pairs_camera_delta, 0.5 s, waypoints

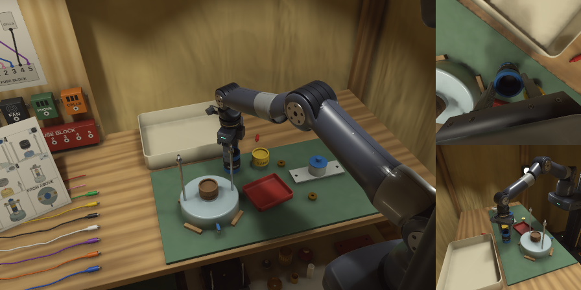R 45 26 1329, 5 77 64, 40 -60 69, 56. Base. Camera 1761, -5 -77 -64

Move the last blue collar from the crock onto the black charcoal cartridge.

position x=+0 y=+5 z=+4 rotation rx=+0.2 ry=-0.2 rz=+0.3 grip=+19
